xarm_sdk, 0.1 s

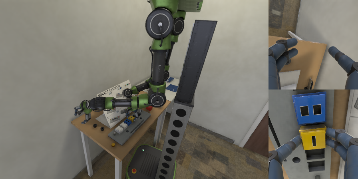R 250 57 846, 4 -1 -100, 98 -19 4, 43, tips 0 -29 144, 12 31 146, -12 31 146. L 520 356 961, 48 14 -87, 88 -1 48, 62, tips 0 40 145, 12 -39 146, -12 -39 147. Base. Camera -80 851 1568, 34 -82 -46, -91 -41 6
right.set_servo_cartesian([249.7, 57.3, 845.6, 177.4, 0.0, 78.9])
right.set_gripper_position(292)
right.move_thumb(0.0, -29.4, 144.3)
right.move_index(11.5, 31.1, 146.3)
right.move_middle(-11.5, 31.1, 146.4)
left.set_servo_cartesian([520.4, 355.7, 961.4, 150.8, -7.5, 93.3])
left.set_gripper_position(416)
left.move_thumb(0.0, 39.8, 145.1)
left.move_index(11.5, -39.2, 146.4)
left.move_middle(-11.5, -38.8, 146.8)
base.move(0.0, 0.0, 0.0)

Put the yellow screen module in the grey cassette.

right.set_servo_cartesian([249.6, 57.0, 843.3, 177.4, -0.1, 78.8])
right.set_gripper_position(193)
right.move_thumb(0.0, 0.8, 132.7)
right.move_index(11.5, 5.0, 138.3)
right.move_middle(-11.5, 5.0, 138.4)
left.set_servo_cartesian([520.3, 355.5, 961.5, 150.8, -7.6, 93.3])
left.set_gripper_position(417)
left.move_thumb(0.0, 40.1, 145.1)
left.move_index(11.5, -39.7, 146.3)
left.move_middle(-11.5, -39.6, 146.7)
base.move(0.1, 0.0, 0.0)
